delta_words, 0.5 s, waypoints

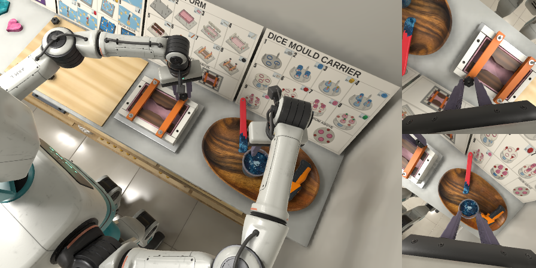R 178 751 211, 0 100 0, 100 0 -2, 45. L -63 880 455, 0 100 0, -98 0 -22, 31. Base. Camera 962, 0 94 33, 100 0 0

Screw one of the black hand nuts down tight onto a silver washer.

R up 1 L left 1 near 1 cw 61 close 31 B500500500
